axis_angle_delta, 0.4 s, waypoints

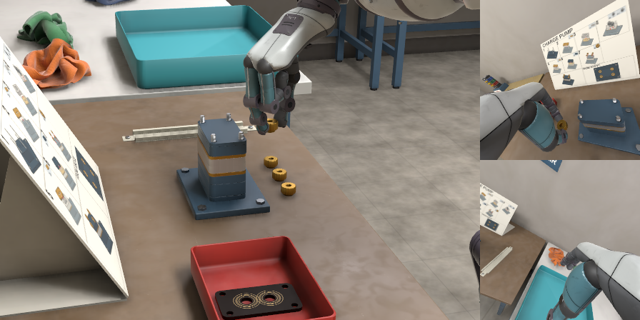R 544 -429 445, 0 0 -100, 100 0 0, 119, tips 21 -14 152, 30 130 154, 6 130 155. L 636 228 154, 1 0 -100, -75 -66 -1, 7, tips 21 -39 153, 23 -78 154, 9 -56 78. Camera 837 1342 585, -12 -91 -40, -99 13 1

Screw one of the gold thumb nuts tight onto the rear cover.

right position: 0.1 0.0 0.0; rotation: 0.98 0.16 0.11 0.1
left position: 7.2 -1.7 0.1; rotation: 0.89 0.34 -0.32 0.1; gripper: 0.0; thumb: 0.2 -1.4 -0.4; index: 0.2 1.5 -0.5; middle: 0.0 0.0 0.0
